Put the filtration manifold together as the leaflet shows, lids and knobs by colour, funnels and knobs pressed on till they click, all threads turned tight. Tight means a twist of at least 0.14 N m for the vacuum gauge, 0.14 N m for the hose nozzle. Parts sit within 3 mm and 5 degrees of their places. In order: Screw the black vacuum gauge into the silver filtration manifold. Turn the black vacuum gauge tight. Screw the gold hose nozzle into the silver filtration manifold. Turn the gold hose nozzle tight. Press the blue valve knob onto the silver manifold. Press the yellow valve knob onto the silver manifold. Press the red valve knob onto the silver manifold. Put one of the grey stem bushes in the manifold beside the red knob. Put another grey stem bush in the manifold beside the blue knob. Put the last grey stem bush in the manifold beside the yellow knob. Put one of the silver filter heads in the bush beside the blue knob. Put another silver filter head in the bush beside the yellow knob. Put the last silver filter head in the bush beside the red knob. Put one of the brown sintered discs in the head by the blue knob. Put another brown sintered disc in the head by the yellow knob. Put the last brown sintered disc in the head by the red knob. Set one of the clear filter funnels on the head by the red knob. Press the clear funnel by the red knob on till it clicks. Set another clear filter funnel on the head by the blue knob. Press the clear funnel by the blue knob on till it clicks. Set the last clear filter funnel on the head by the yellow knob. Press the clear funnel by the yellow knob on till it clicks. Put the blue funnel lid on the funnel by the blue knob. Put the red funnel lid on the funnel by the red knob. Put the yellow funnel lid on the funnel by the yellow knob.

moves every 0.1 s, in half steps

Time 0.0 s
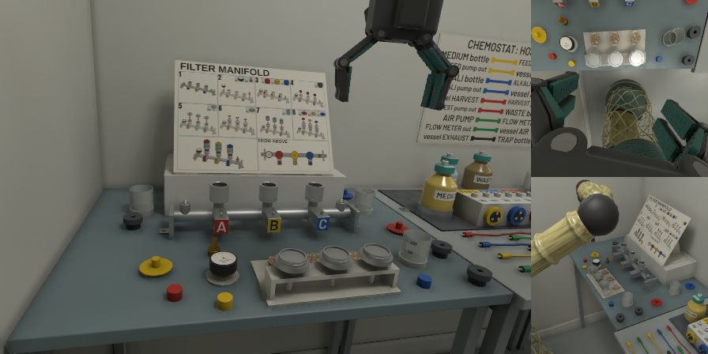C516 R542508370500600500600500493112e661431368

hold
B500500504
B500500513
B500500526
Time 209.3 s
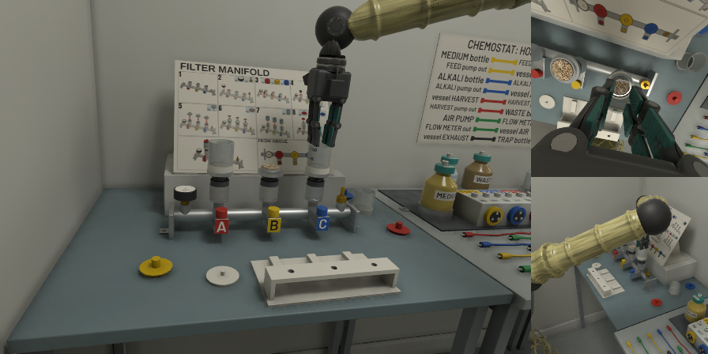C516 R534534442500600500597500523024e646443414

R500478500
hold
hold
hold
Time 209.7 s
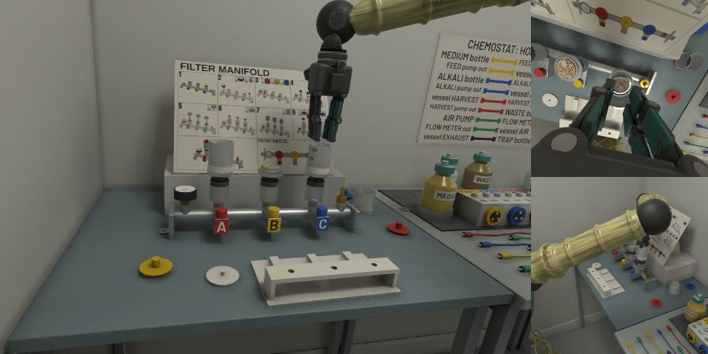C516 R534531442500600500597500523024e647443413

hold
hold
R518492503
R540488511500500500540
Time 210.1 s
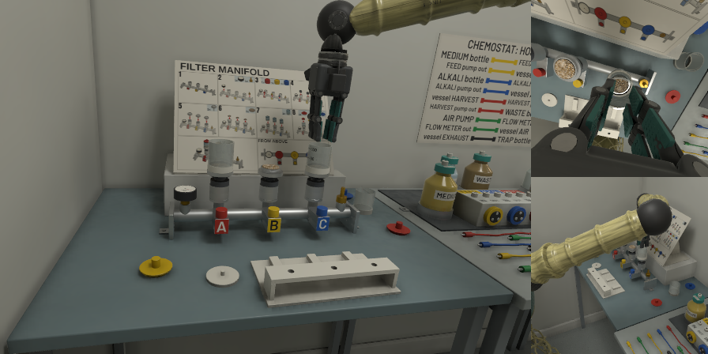C516 R535531443500600500597500523024e649443413

R567492523500500500540
R589498531500500500540
R596510533500500500524
R595522532
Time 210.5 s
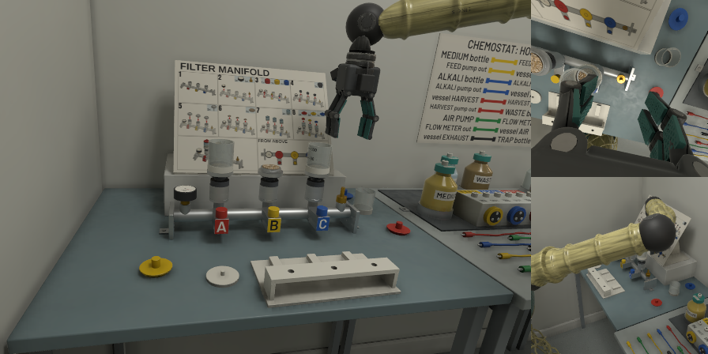C516 R553530449499600500597501523074e666450410

R592536531
R586548534
R575554545
R561558556
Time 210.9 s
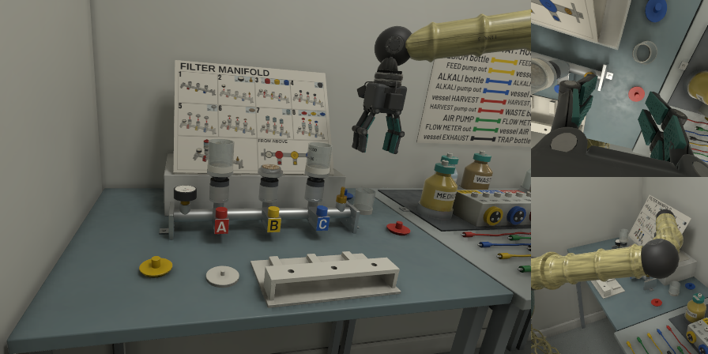C516 R572540457499600500597501523074e681462408

R537562568500502497500
R515564576
R498572568
R490578554
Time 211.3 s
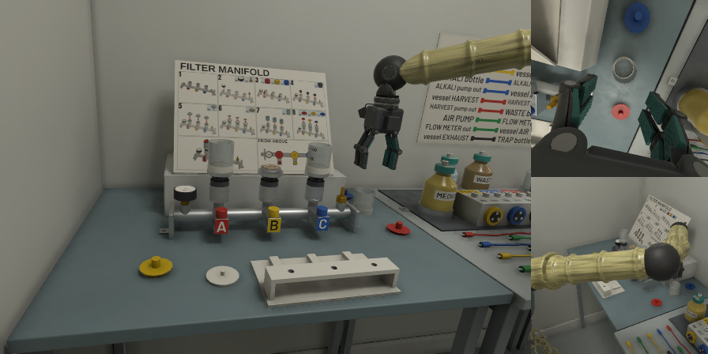C516 R577555473500600499598500522074e676466411

R491570530
R493552508
R496526498
R497506497
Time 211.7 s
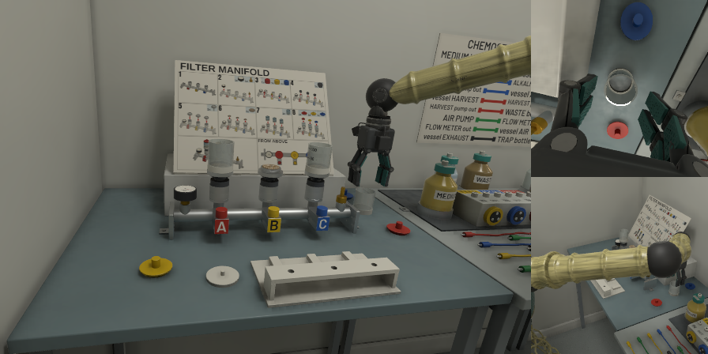C516 R576567477500600500598500522074e671468415

hold
hold
R500514503
R499530506
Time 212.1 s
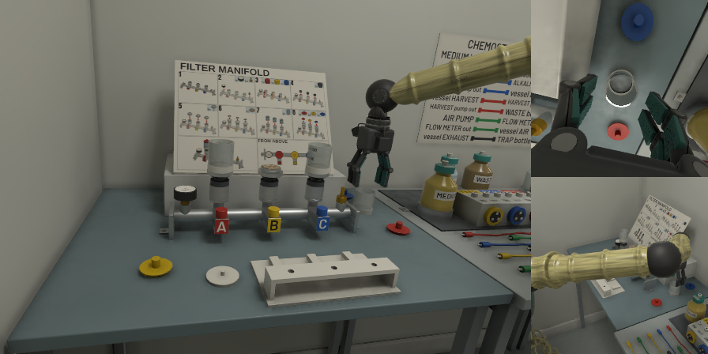C516 R576568477500600500598500522074e671468415

R498538504
R498538501
R499530498
R500518497
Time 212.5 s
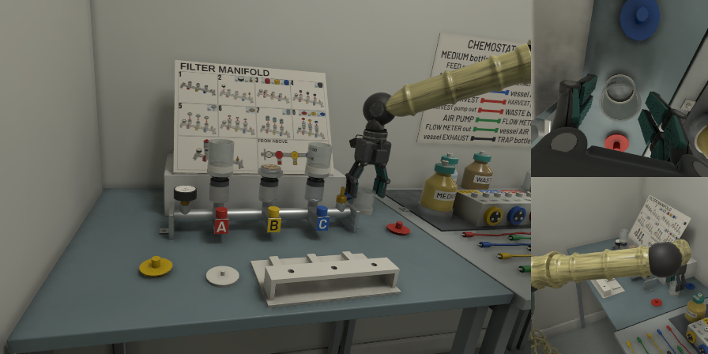C516 R576576478500600500598500522074e668470417

R499508498
hold
hold
R500498497500500500471
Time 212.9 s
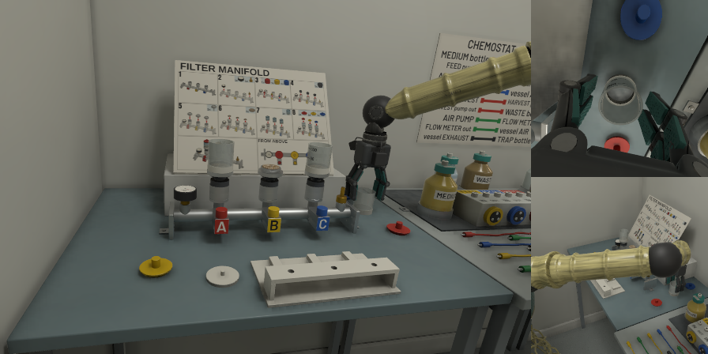C516 R576577478500600500598500522074e668470417

hold
R500498500
hold
hold
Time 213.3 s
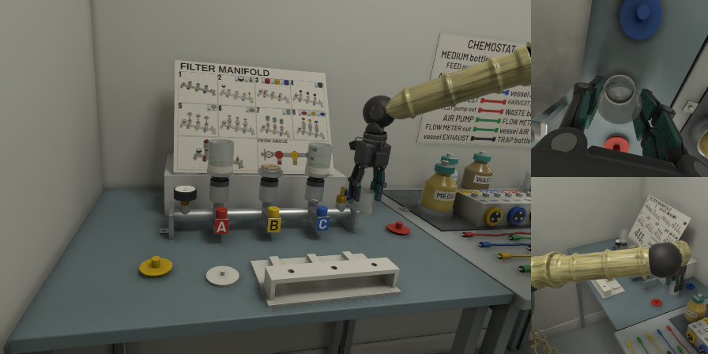C516 R576577478500600500598500522053e668470417

hold
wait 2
R499484498
R499466496
R501440489
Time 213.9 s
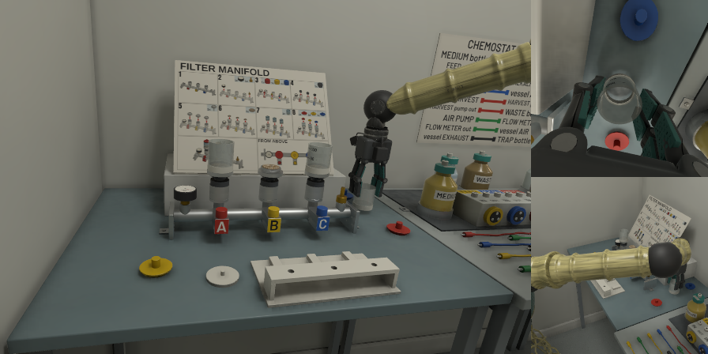C516 R576572477500600500598500522053e669470416

R504422479
R506416462
R506418444
R499422432
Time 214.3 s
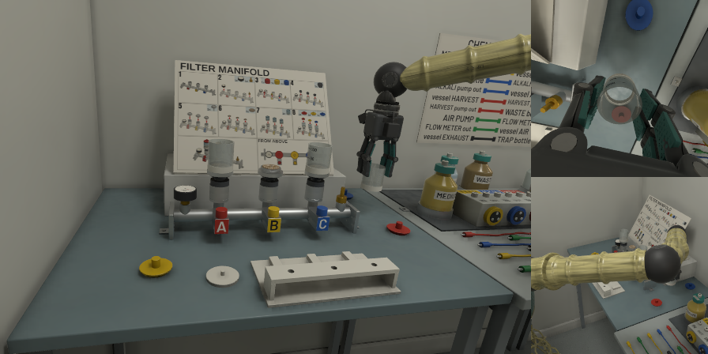C516 R577554468500600501598500522053e678467411

R488426430
R468426438
R450426448
R439426459
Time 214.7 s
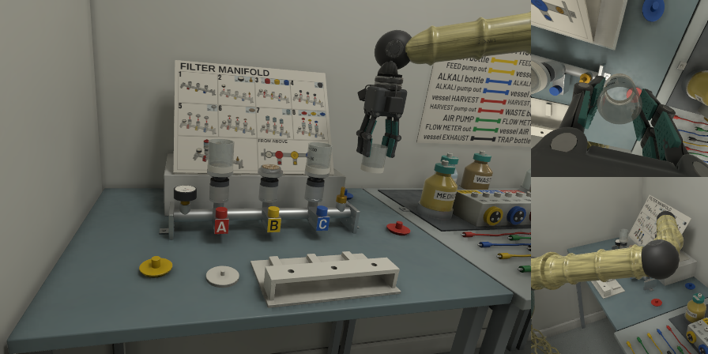C516 R569538456500600500598500522053e680462408

R432426470
R426430475
R422438476
R416448472
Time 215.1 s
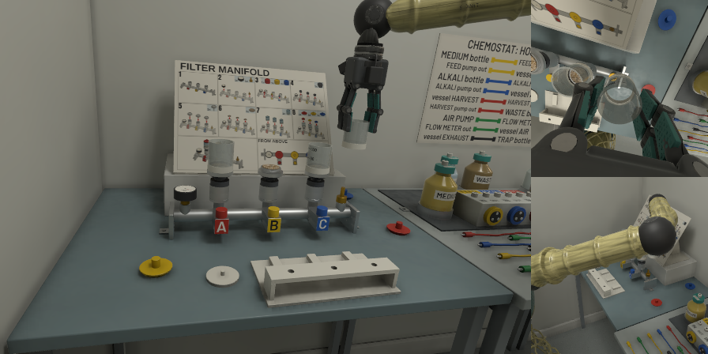C516 R553524450501600500598499522053e667449409

R411458472
R407472470
R404486470e414458505
R402496471
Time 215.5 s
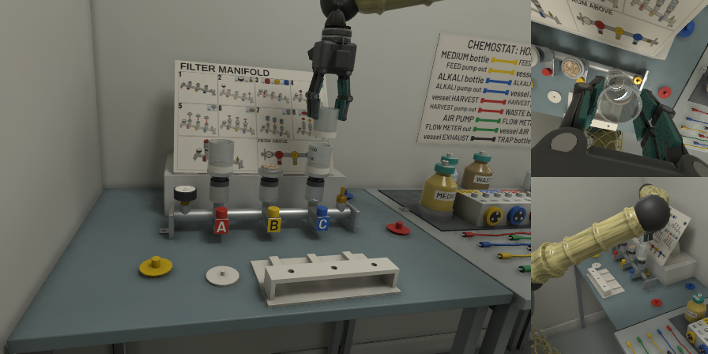C516 R532519444501600500598499522053e649439411

R401500469
R401506469
R407516470
R422542476
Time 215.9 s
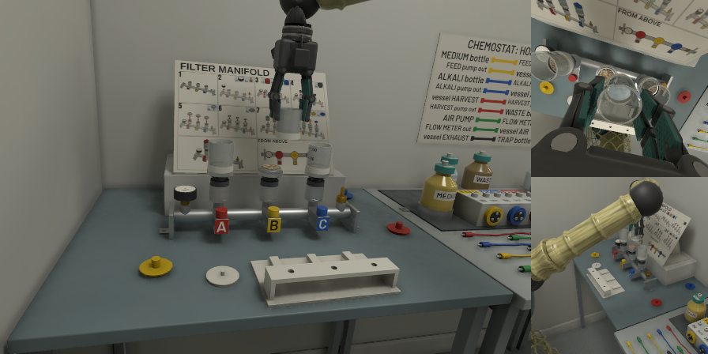C516 R511522438501600500598499522053e628434413

R442564482
R470562491
R492550499
R503526500
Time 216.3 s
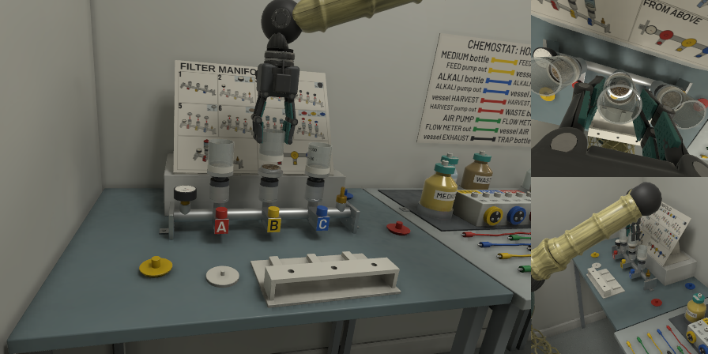C516 R506534436500600500598500522053e618438415

R502508499
hold
hold
R502506499
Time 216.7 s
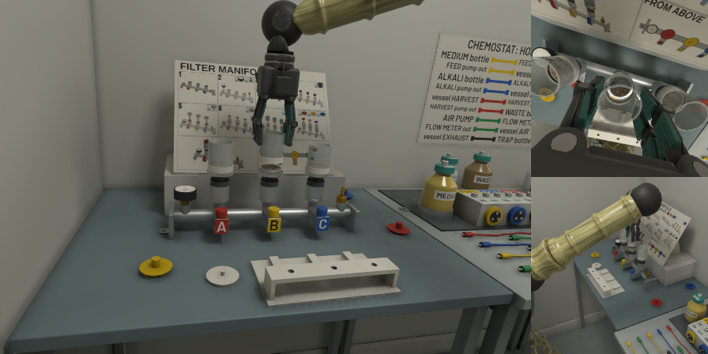C516 R505535436500600500598500522053e618439415

R505512496
R502514496
R500510497
hold
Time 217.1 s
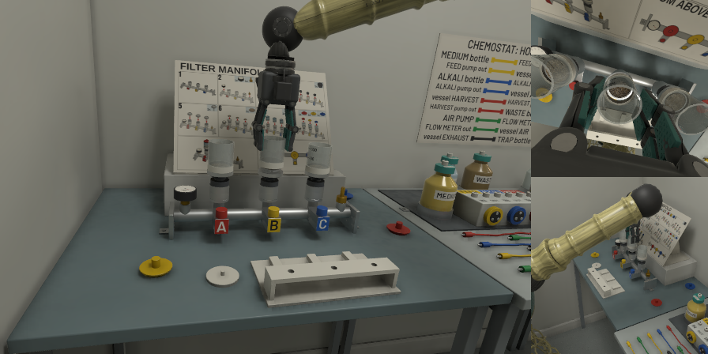C516 R506537435500600500598500522053e618440416

hold
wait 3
R497500500
R497502500
R498506501
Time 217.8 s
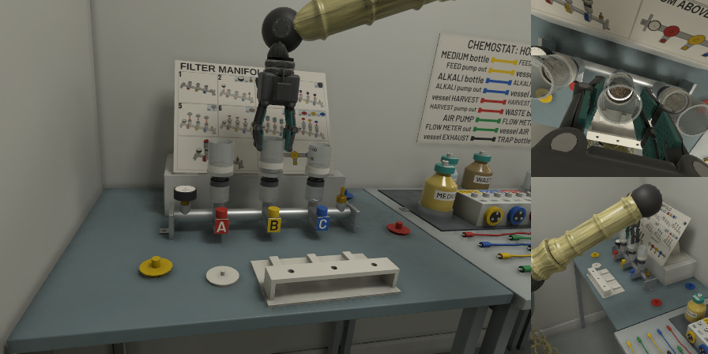C516 R506538436500600500598500522053e618440416

R500508500
R500510500
R499510498
R499506498e497494497
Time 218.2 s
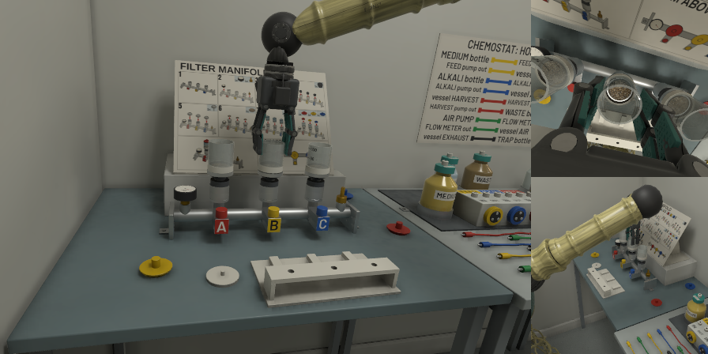C516 R506540436500600500598500522053e618441416

hold
hold
hold
hold
R500502500500500500511
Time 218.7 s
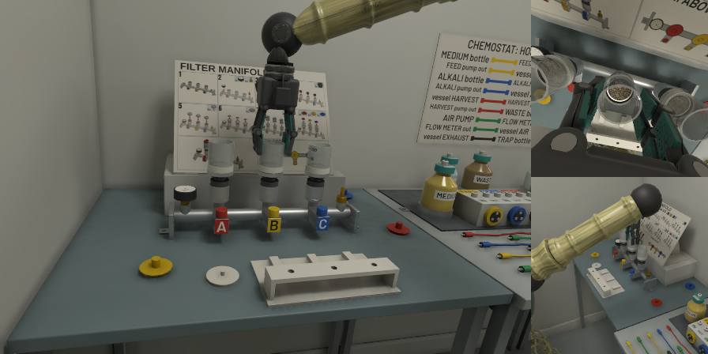C516 R506540436500600500598500522053e617440416

hold
hold
hold
hold
hold
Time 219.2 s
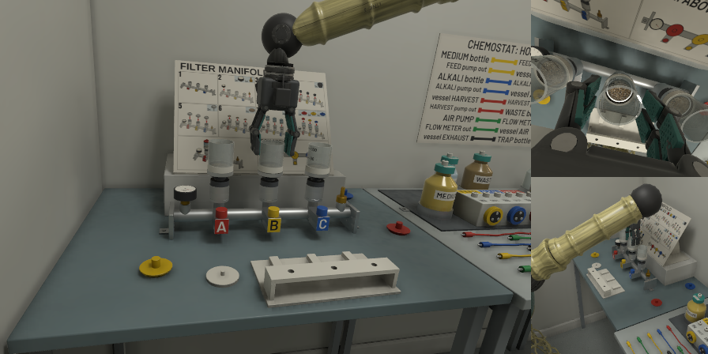C516 R506540436500600500598500522064e617440416

R500480497
R500464497
R500456497
R500462497
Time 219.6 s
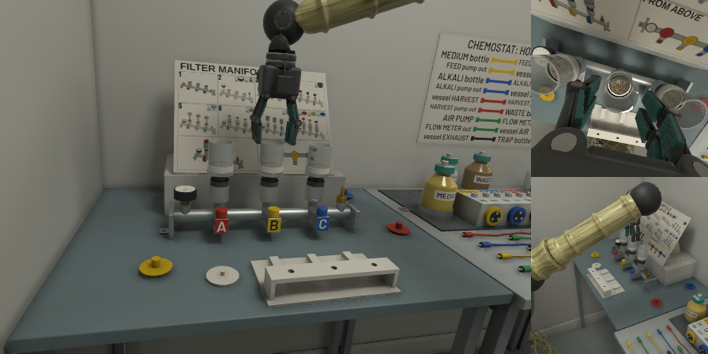C516 R506533435500600500598500522064e619438415

R499476498
R499492498
hold
R499500498500500500460
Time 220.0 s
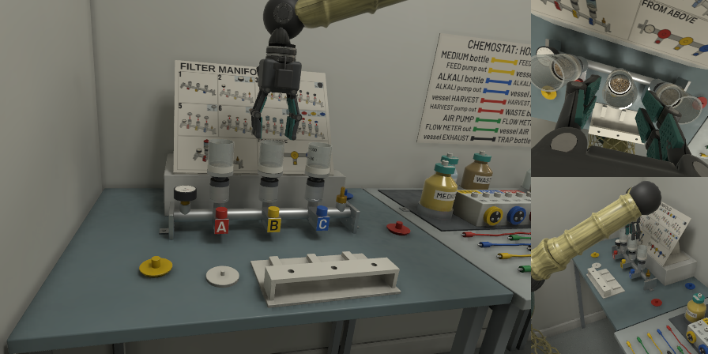C516 R506531435500600500598500522064e619437414

hold
hold
hold
hold
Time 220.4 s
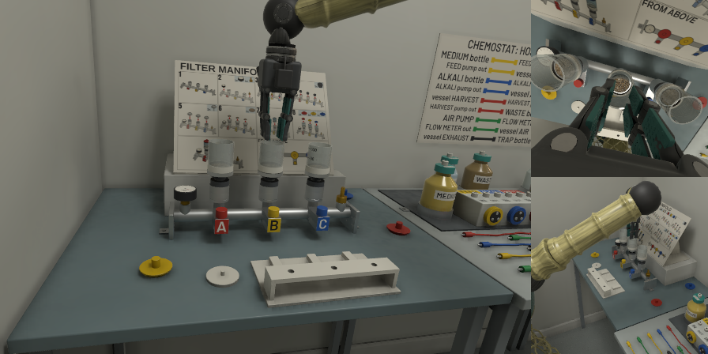C516 R506531435500600500598500522024e619437414

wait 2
R500506500
R500514500
R499518498
R499516498
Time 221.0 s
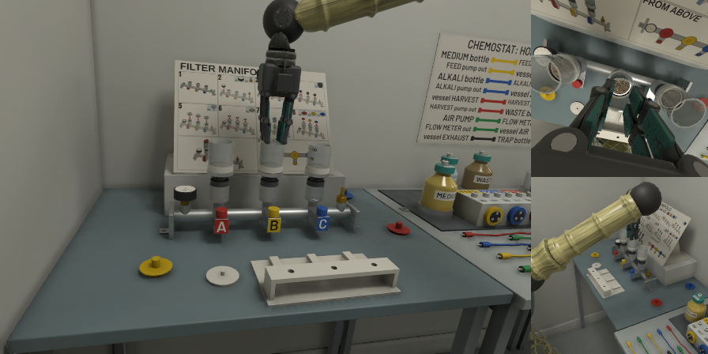C516 R506534435500600500598500522024e619438415

R499518498
R499526498
R500530500
R500536500
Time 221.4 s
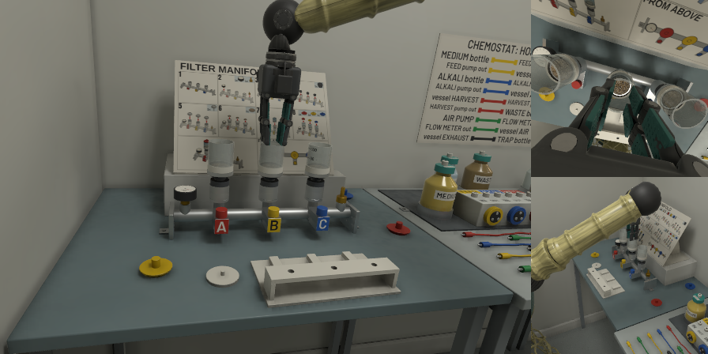C516 R506534435500600501598500522024e619438415

hold
R500532500
R500508500
R499484498
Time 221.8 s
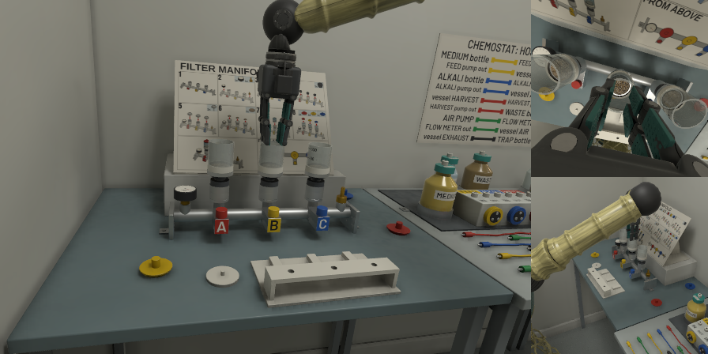C516 R506534435500600500598500522024e619438415

R499478498
hold
hold
hold
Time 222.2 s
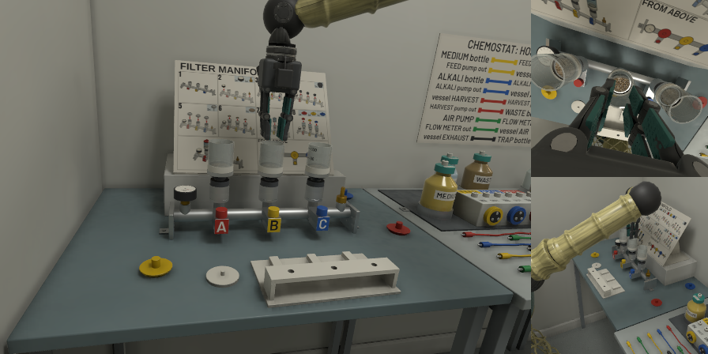C516 R506531435500600500598500522024e619437415

hold
hold
R514486502
R533478509500500500510
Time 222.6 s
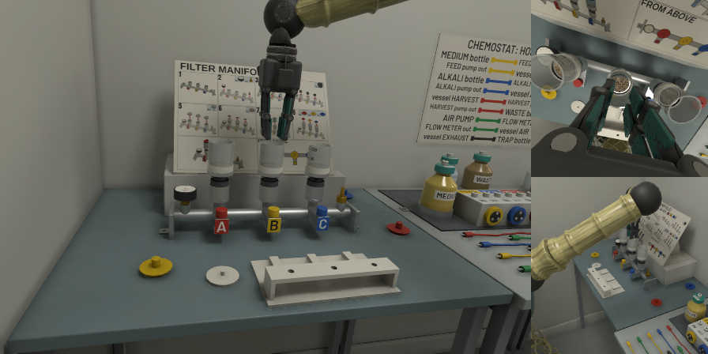C516 R507530436500600500598500522024e621437414

R562484520
R588496527e584508496
R599500531e595512493
R602500531
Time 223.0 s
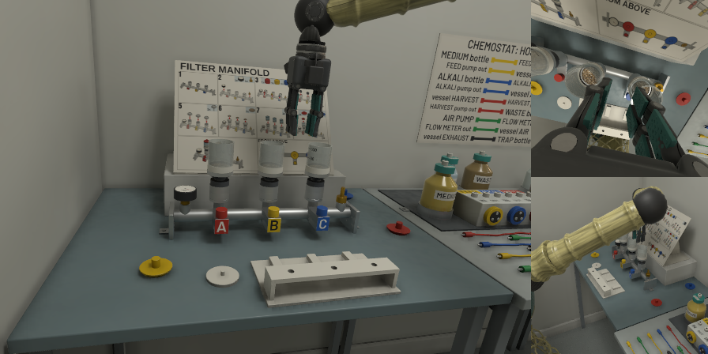C516 R524528441499600500598501522034e638439413

R601502529
R599504531
R600510532
R599516531
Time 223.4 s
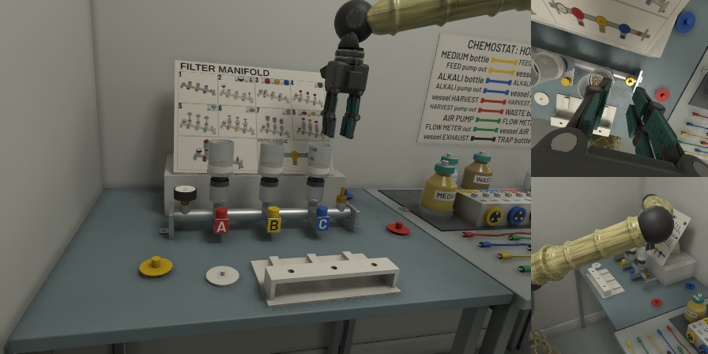C516 R546529448499600500598501522034e659446411

R598524529
R595532532
R591540537502498499500
R580544546
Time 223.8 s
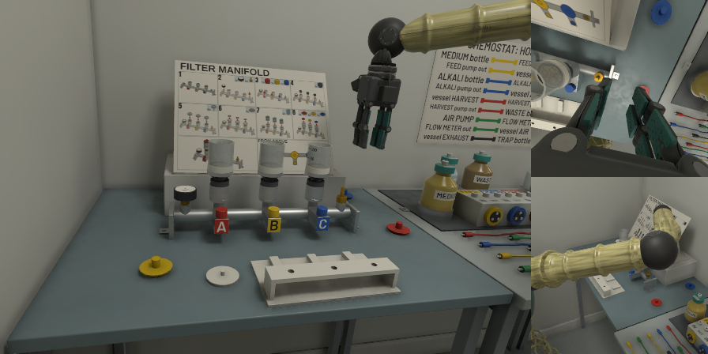C516 R568536455499600500597501523034e678458408

R559546563
R535548579
R507548589
R489546591
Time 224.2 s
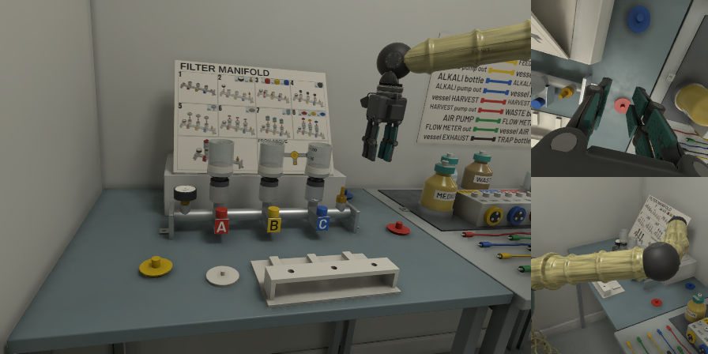C516 R577547471499600500597501523034e678463410

R479544592
R476546594
R476548594
R475552590
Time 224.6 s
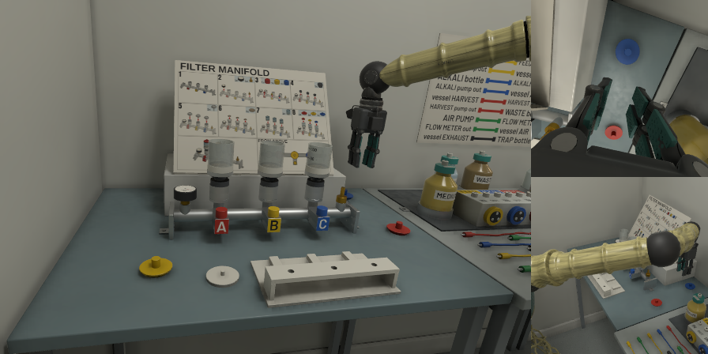C516 R573557492500600499597500523034e661464418

R477562577
R482570563
R489564537
R494552512
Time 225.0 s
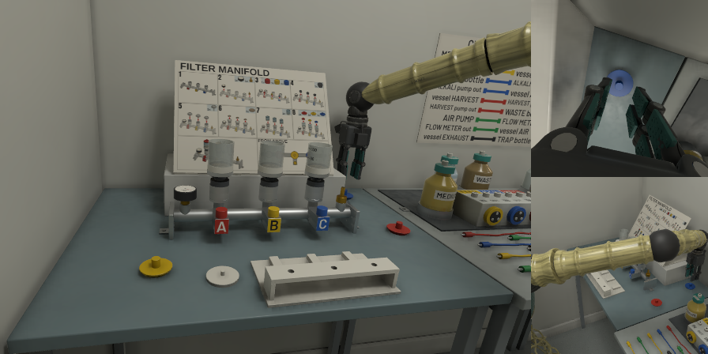C516 R570572505500600499597500523034e648470424

R494526499
R495506497
hold
hold
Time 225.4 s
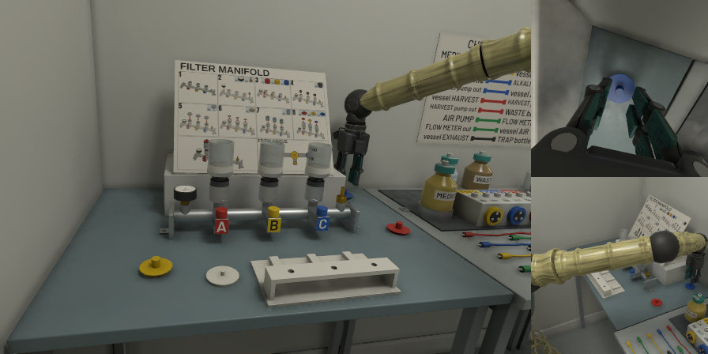C516 R569575505500600500597500523034e647472424

R499512498
R499524498
R499530498
R499528498
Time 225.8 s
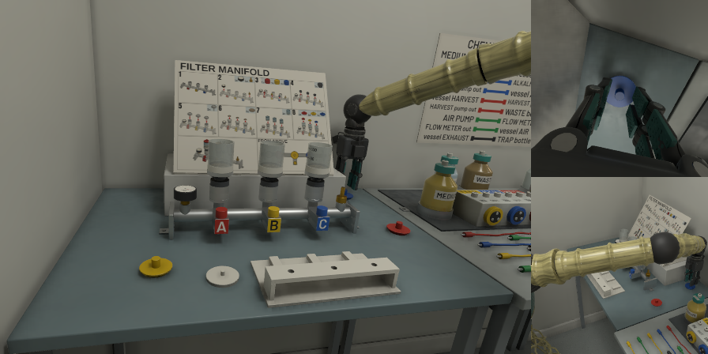C516 R569580505500600500597500523034e646474425

R500522497
R499514498
R499506498
R499500498
